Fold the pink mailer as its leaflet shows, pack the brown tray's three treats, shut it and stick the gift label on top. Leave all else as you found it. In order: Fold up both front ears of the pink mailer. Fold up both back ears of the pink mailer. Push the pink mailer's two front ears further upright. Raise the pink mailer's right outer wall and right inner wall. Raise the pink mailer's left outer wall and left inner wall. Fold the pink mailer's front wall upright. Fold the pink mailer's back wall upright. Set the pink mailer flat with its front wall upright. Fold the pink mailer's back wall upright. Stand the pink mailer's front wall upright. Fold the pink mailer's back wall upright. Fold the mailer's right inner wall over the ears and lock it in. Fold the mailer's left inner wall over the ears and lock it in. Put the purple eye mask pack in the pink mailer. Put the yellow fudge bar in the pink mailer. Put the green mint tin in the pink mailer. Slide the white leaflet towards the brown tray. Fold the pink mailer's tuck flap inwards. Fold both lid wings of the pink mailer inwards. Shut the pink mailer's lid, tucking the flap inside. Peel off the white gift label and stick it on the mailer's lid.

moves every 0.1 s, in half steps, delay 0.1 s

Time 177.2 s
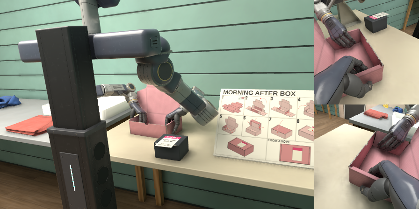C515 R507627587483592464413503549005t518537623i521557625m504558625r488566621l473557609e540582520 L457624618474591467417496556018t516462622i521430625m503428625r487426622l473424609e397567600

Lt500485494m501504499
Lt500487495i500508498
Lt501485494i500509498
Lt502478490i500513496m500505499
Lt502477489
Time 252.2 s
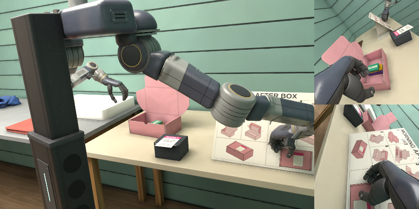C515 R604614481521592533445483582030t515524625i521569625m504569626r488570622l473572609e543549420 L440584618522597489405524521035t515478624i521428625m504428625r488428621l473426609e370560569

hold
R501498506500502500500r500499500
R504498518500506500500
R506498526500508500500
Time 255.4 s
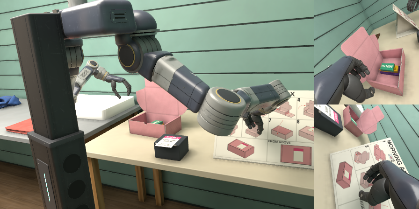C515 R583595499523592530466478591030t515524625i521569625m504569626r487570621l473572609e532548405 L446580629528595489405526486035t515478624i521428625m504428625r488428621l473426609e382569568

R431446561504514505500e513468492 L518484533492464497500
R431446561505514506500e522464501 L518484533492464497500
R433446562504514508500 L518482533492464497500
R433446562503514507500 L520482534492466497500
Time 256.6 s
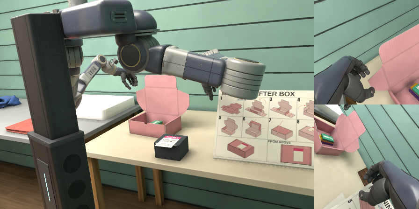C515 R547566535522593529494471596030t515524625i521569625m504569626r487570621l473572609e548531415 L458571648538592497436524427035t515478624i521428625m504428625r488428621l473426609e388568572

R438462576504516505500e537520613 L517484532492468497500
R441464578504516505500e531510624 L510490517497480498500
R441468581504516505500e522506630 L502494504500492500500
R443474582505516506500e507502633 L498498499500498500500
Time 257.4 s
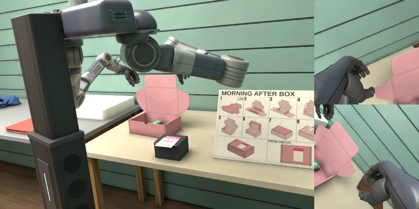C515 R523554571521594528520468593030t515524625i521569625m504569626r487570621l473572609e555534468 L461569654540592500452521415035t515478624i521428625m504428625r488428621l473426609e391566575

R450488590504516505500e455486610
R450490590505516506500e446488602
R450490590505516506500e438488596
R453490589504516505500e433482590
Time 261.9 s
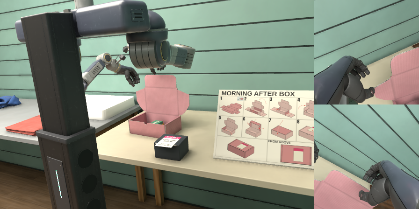C515 R494549626519594528553466578030t515524625i521569625m504569626r487570621l473572609e523525533 L461569654540591500452521415035t515478624i521428625m504428625r488428621l473426609e387567577

E578518
E595522
E591520
E565515
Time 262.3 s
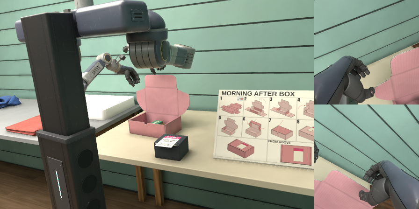C515 R494549626519594528553466578030t515524625i521569625m504569626r487570621l473572609e523525533 L461569654540591500452521415035t515478624i521428625m504428625r488428621l473426609e387567577

hold
hold
hold
hold
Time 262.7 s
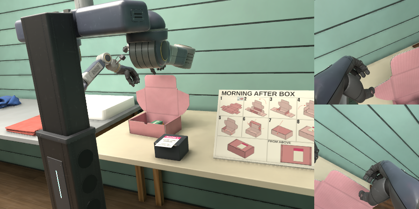C515 R494549626519594528553466578030t515524625i521569625m504569626r487570621l473572609e523525533 L461569654540591500452521415035t515478624i521428625m504428625r488428621l473426609e387567577

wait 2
R506522504
R510544511
R511554515
R513548515
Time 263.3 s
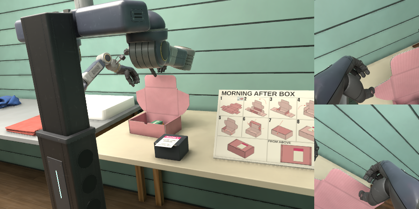C515 R495554628519594528553466578030t515524625i521569625m504569626r487570621l473572609e522528533 L461569654540591500452521415035t515478624i521428625m504428625r488428621l473426609e387567577

R508530506
R502508499
hold
Rt500505500i500497501m500495500r500496500l500496500
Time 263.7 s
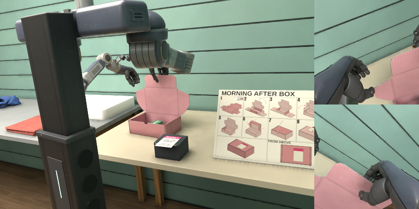C515 R497561630519594528553466578030t515524625i521569625m504569626r487570621l473572609e522531532 L461569654540591500452521415035t515478624i521428625m504428625r488428621l473426609e387567577

Rt500506500i500496501r500495500l500495500
Rt500506500i500495500m500494500r500495500
Rt500505500i500493500m500494500r500495500l500495500
Rt500505500i500493500m500494500r500495500l500495500
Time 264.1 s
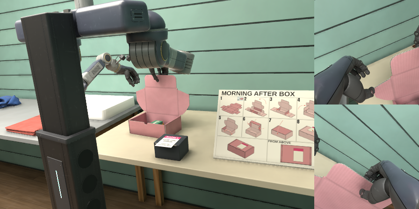C515 R497561630519594528553466578020t515530625i521565626m504564626r487566622l473568610e522531532 L461569654540591500452521415035t515478624i521428625m504428625r488428621l473426609e387567577

Rt500505500i500494500m500494500r500495500l500494500
Rt500505500i500493500m500494500r500495500l500494500
Rt500505500i500493500m500494500r500495500l500494500
Rt500505500i500493500m500494500r500495500l500494500
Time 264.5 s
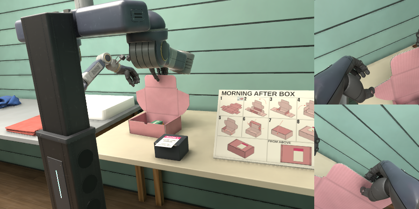C515 R497561630519594528553466577007t515535625i521558626m504557626r487560622l473561610e522531532 L461569654540591500452521415035t515478624i521428625m504428625r488428621l473426609e387567577

Rt500502499i500497499m500499499r500493500
Rt501512495i500493497m500498498r500492500l500498499
Rt502523490i499489495m500496497l500498499
R500500494502500499500t503530486i499487494m500494497r501495498l501498499
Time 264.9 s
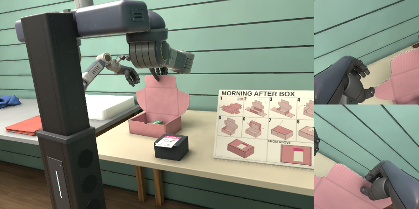C515 R497561630519594528553466578001t515536625i521552625m504553625r487553622l472557610e522531532 L461569654540591500452521415035t515478624i521428625m504428625r488428621l473426609e387567577

R489504480512500492500t503528487i499488494r502493497
R481512468524502484500i499487494m501494497e510518491
R478518465528502482500t503527488r501494497
R482524470528500482500
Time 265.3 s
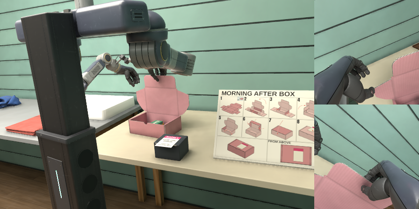C515 R495561627525590537550456574000t515539624i522552625m504552624r487552623l473557609e523533531 L461569654540591500452521415035t515478624i521428625m504428625r488428621l473426609e387567577

R486530477527500481500t503526488r501493497
R490538482527502481500
R493546485526502483500t503526488r501494497
R494552489526502483500
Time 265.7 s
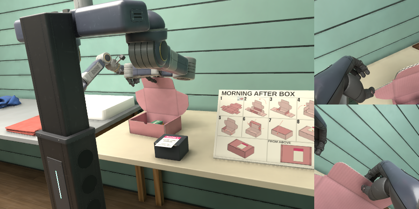C515 R492563622537575555542434562000t515541623i522553625m504553625r487553623l473557609e524538529 L461569653541591500452521415035t515478624i521428625m504428625r488428621l473426609e387567577

R497560490526502483500e476532497
R498560492526502483500e470530499
R498558494528500483500m500493497r502495498
R498558492524500484500t502520492i498488495m500494498r501497499
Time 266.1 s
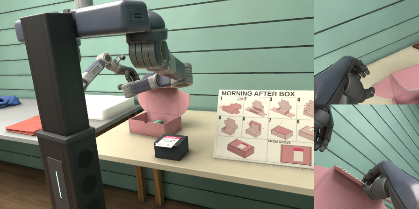C515 R491572621548553570530415543000t515540624i522554626m504554625r486553622l473555609e517546528 L461569654540591500452521415035t515478624i521428625m504428625r488428621l473426609e387567577

R495542491t501507498i499495498m500497499r500498499
R497516490497500503500t500499500i500498499m500497499r500499499l500501500
R496502489490500508500t500498500i501499499m500498499r500500499l500503500
R494494489490500508500t500498499i500500499m500500499r500502499l500504500
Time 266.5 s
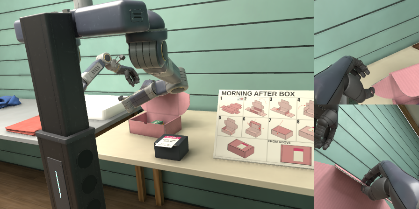C515 R490576620551543575524410536005t515538624i522557627m504558626r486556623l473555609e515549528 L461569653541591500452521415035t515478624i521428625m504428625r488428621l473426609e387567577

R494488487492500507500t500498499i500502499m500502499r500503500l500505500
R493482484494500506500t500497499i499505499m500503499r501507499l500505500
R482466472490500508500t500488500i500513499m501509499r501511499l500509500
R474448458487500511500t500490501i499514499m500512499r501508499l500509500e518476505
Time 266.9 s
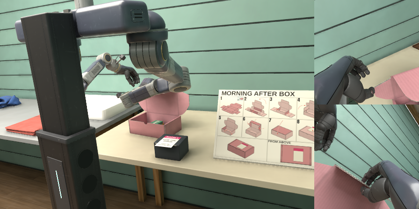C515 R488573617549550572528413541012t515534623i522561625m504561625r487561622l474562609e519547527 L461569654540591500452521415035t515478624i521428625m504428625r488428621l473426609e387567577

R471440450485500511500i499509500m500512500r501507500l499509500
R478440452485500511500t500496500i499502500m500507500r500505500l499506500
R521448468483498518500t500496501i500500501m500502501r500505500l499505500
R567456487483496526500t500497500m500499500
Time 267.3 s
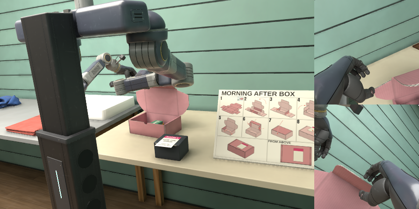C515 R483562608544561566534420550033t515525624i521572625m504573625r487569622l473571609e522543528 L461569654541591500452521415035t515478624i521428625m504428625r488428621l473426609e387567577

R590462494483496531500e585482451
R594466492483496531500m500499500e579480447
R590472492483494531500i500499500e571488441
R588480492483494531500e562494438
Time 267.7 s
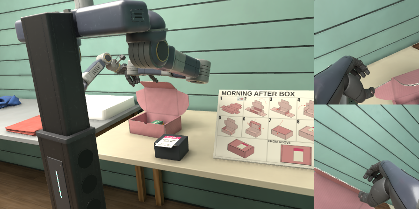C515 R501554606525579557549439562036t515522624i521572626m504572625r487573622l472574609e542539515 L461569654540591500452521415035t515478624i521428625m504428625r488428621l473426609e387567577

R590494494483496531500e553498437
R590510494483496531500e546504435
R590530494485494530500e536510436
R586546493485496530500
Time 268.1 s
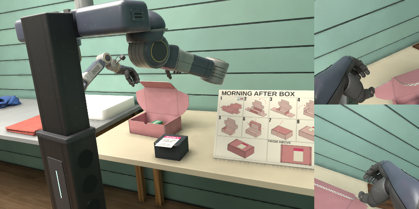C515 R518554605506588547558458570035t515522624i521572626m504572625r487573622l472574609e550539504 L461569654541591500452521415035t515478624i521428625m504428625r488428621l473426609e387567577

R576566494486496528500
R561572495488496521500
R534548495494498513500
R510516497
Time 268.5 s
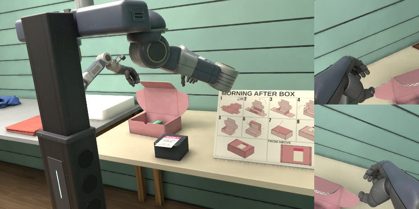C515 R533567604486592537561478576035t515522624i521571626m504572625r487573622l472574609e554544493 L461569654540591500452521415035t515478624i521428625m504428625r488428621l473426609e387567577

hold
R499498496
R497502497e503494503 L501502496
R493518498501500497500 L506518492502500499500
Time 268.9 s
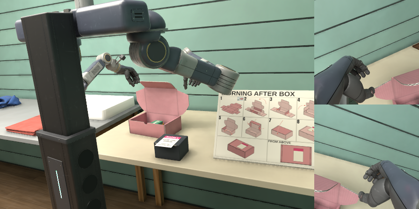C515 R535569604484592537562480576035t515522624i521571626m504572625r487573622l472574609e554545492 L461569654540591500452521415035t515478624i521428625m504428625r488428621l473426609e387567577

R485536501503502497500 L511536488504502499500
R481546500505502496500 L512544486503502497500
R481546500505502496500 L512546486503500497500
R481544500505502496500 L512546486503500497500
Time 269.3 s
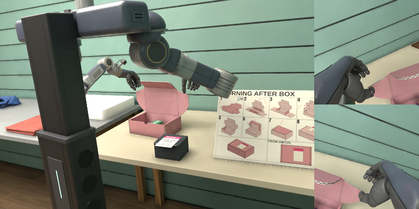C515 R532577604487591539562477575035t515522624i521571626m504572625r487573622l472574609e551551491 L463577652542591501452523416035t515478624i521428625m504428625r488428621l473426609e389572571

R481542500e485524499 L512542486504502499500
R489528499502500499500e491512499 L508526491
R497508499502500499500e497502499 L503508495502500499500
hold
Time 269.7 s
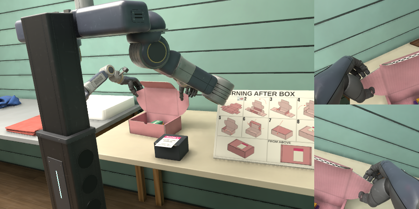C515 R529585605488590541562474574035t515522624i521571626m504572625r487573622l472574609e549554491 L465584650543590503451526417035t515478624i521428625m504428625r488428621l473426609e390575567

Rt500503500i500494499m500496500r500496500l500495500 Lt500496500i500504500m500504500r500504500l500503500
Rt500504500r500495500l500494500 Lm500505500r500505500l500504500
Rt500504500i500494500m500496500r500495500 Lt500496500i500504500m500505500l500504500
Rt500504500i500496500m500496500r500495500l500495500 Lt500497500i500504500m500505500r500505500l500505500
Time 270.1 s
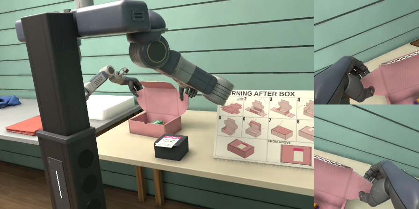C515 R529585605488590541562474574029t515524624i521567625m504569625r487570622l472570609e549554491 L465584650543590503451526417029t515475624i521431625m504431625r488431621l473428609e390575567

Rt500503500i500496500m500496500r500495500l500495500 L499498498t500497500i500504500m500505500r500505500l500505500
Rt500503500i500495500m500496500r500495500 Lt500497500i500504500m500505500r500505500l500505500
Rt500504500i500496500m500496500r500495500l500496500 Lt500497500i500504500m500505500r500505500l500505500
Rt500504500i500496500m500496500r500495500l500496500 Lt500497500i500504500m500505500r500505500l500506500
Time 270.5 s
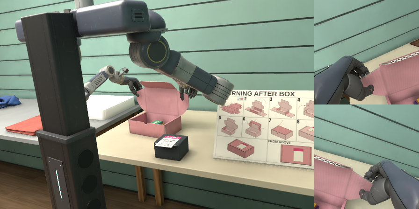C515 R529585605488590541562474574020t515528624i521562625m504565625r487563622l473564609e549554491 L465584650543590503451526417021t515472624i521436625m504437625r488437621l472434610e390575567

Rt500504500i500495500m500496500r500495500l500496500 Lt500496500i500505500m500505500r500505500l500506500
Rt500504500m500496500r500495500l500496500 Li500505500m500505500r500505500l500506500
Rt500504500i500495500m500496500r500495500l500496500 Lt500496500i500505500m500506500r500505500l500506500
Rt500504500i500495500m500496500r500495500l500496500 Lt499496500i500505500m500506500r500505500l500506500
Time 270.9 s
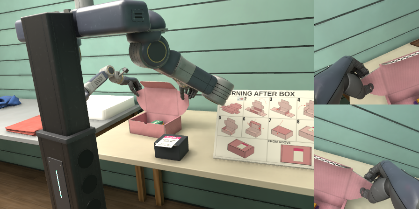C515 R529585605488590541562474574010t515533624i521556625m504559625r487557622l473559609e549554491 L465584650543590503451526417010t516468624i521442625m504444626r488444622l472442610e390575567

Rt500504500i500495500m500495500r500495500l500496500 Lt499496500i500505500r500505500
Rt499504500i500496500m500495500l500496500 Lt500496500i500505500r500503500
Rt499504500i500499499m500495500 Lt500499500r500503500l500502500
Rt500503499i500496499m499500500r500496500l500495500 Lt501493497i500503498m500503498r500501499l500504500
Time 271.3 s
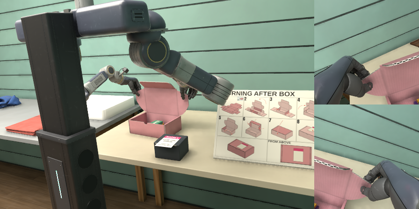C515 R529584605488590541562474574002t515537625i521553626m504554625r487552622l472554609e549554491 L465584650543590503451526417002t515464625i521448626m504448626r488448622l472447610e390575567

Rt501511496i499492497m500499499 Lt502486495i500506497m501505498r500503499
Rt502519493i499489496m500498498 Lt502480492i499508496m501506497
R498502494502500499500t502520492i499489495m500497498r501496498 L496498495502500499500
R486508475512500492500t502520492i499487495m500496498r501495498l500499500 L484506476510500492500t502482493m500506497r501503499
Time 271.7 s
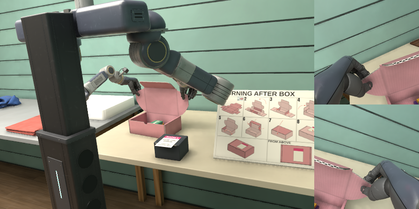C515 R529585605488590541562474574000t515538624i521552626m504553625r487550623l473550609e549555491 L465584650543590503451526417000t515462623i521449625m504449625r487449622l472451610e390575566

R471516457522500484500 L471514457520500485500r501504498
R466522448525498481500i497486494m501495498e466566433 L464520449525502481500t501483494i500509496
R467528450525494479500i496485494r501498499e460562429 L467528450526506483500r500503499
R471536455523492480500e452558425 L469534455527510485500
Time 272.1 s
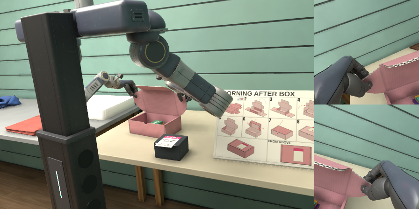C515 R523587597498584555557456569000t517540624i521552626m504552624r487546621l473549609e542567477 L459587641553583516454544423000t516462623i521448625m504450625r488451621l472451610e392585545

R471542457522490478500 L471540457527510487500
R474546460522490476500 L472546461530510488500
R478548465520492477500 L476548466528508489500
R483542474515496482500t499519493m500497499r499500500 L483542474522506491500
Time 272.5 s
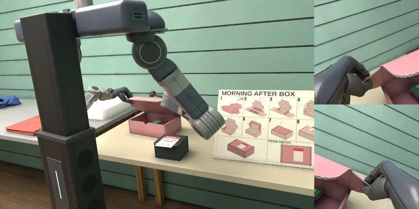C515 R517594588506572569543436564000t517539624i518552626m505551624r488546621l473549609e528579461 L454594633562573529455564438000t516462624i521449625m504450625r487451621l472451610e402588528

R487534481512496486500 L487534481517504494500
R491532484509496489500t500520492i502487495r501497498 L491532484515504495500i499507498r501504498
R491528486508498491500r502495498e487504487 L492528488511502494500
R497512497500500500500e481508494 L499512496499498498500
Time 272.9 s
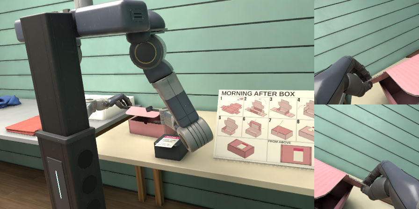C515 R515600585512564576534426558000t516538624i521551626m505553625r486552623l473549609e522581456 L451599630567564537457574449000t515463624i521450624m504448626r487448622l472451610e406588524

R504494507493504511500i498489495r502492496 L504494507486496502500i500505497m501508496
R508484512491506518500 L509484514480494502500
R509478516491506518500 L511480515478492503500
R513472519488510523500 L514474517473488502500
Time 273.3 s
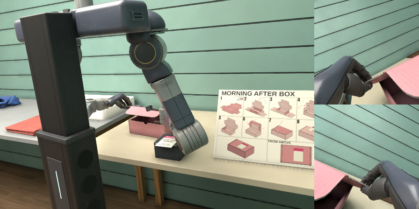C515 R516598586511567574539429558000t516538624i523551626m505553625r487550622l473549609e518583456 L452597631566567535458571444000t515463624i521450624m504449625r487449622l472451610e405588524

R513468521488516527500r501496498 L517470520469484502500
R508472518490520526500 L516472516471480501500
R504480511492524526500 L511480509473476500500
R499486509492526526500 L509486503474474498500
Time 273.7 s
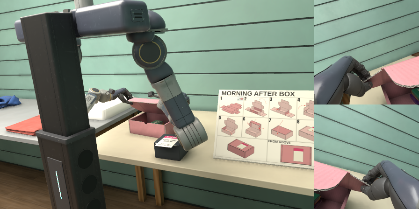C515 R519592590506575566560444557000t516539624i523551626m505552625r487549622l473549609e519583467 L455592635560575527466555424000t515463624i521450624m504449625r487450622l472451610e401588529

R498488507493526525500 L509486501475474495500
R498490507495526525500 L510488499475474495500
R496492506495526525500 L512490498474474498500
R494492506495526525500 L511492496474474498500m500506497r501506497
